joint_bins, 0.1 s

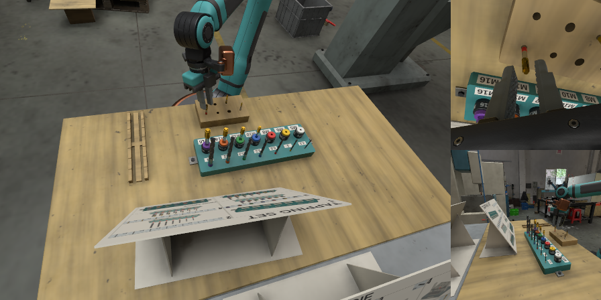R joints 55 -34 132 15 78 -78, 261 -193 87, 24 9 -97, -34 94 0, 21. Camera 751 -438 627, -46 33 -83, 45 89 11

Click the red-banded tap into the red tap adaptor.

128 128 129 128 126 128 49
